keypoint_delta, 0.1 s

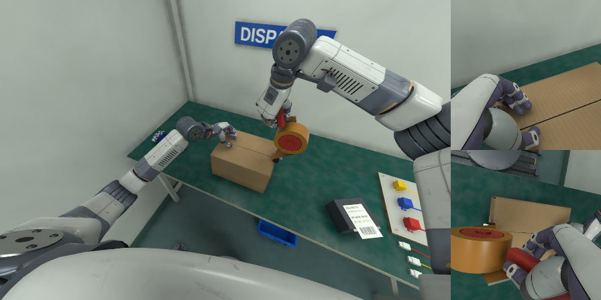R 180 312 408, 50 73 47, -65 67 -35, 5, tips 39 40 118, 24 70 125, 7 52 116, -14 26 90, -17 24 77. L 27 494 466, 50 87 -5, -41 18 -89, 27, tips 17 -29 123, 21 -72 125, 4 -70 125, -13 -97 122, -27 -88 109. Base. Camera 664, 0 77 64, 100 0 0

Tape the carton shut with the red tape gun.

R456510519511496492521490494t486527486i499485495m499493495r500499497l502500498 L500506500496501492503498506t497506502i500501500m499499500r500500500l500498499 B500500500
